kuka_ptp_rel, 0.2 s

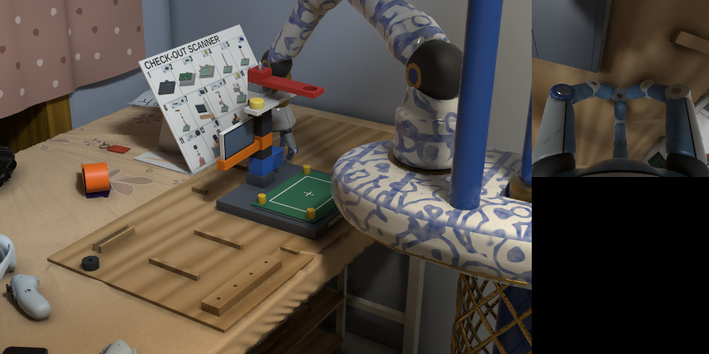R joints 33 62 11 83 -16 36 2, 538 -230 14, 0 0 -100, 96 -29 0, 19, tips 0 -18 132, 15 9 132, -15 8 132. Torso joints 571. Base. Camera -429 1369 829, 48 -77 -42, -85 -53 -1

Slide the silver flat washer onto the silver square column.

PTP_REL {A1 0.69, A2 -3.53, A3 0.65, A4 1.60, A5 0.33, A6 1.96, A7 -1.12}
GRIP(4.8)
